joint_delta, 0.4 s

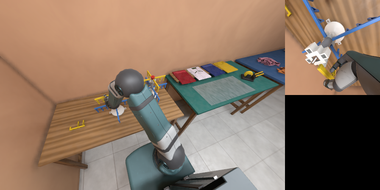R joints -27 35 116 -25 -171, 635 265 257, 93 36 -1, -5 11 -99, 14, tips 15 26 124, 15 67 126, 6 43 74. Torso joints 650. Base. Head -20 48. Camera 15 146 881, 63 -23 -74, -34 -94 0

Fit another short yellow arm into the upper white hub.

R490470569458575499t500500500i500500500m500501501 B500500500 E501500
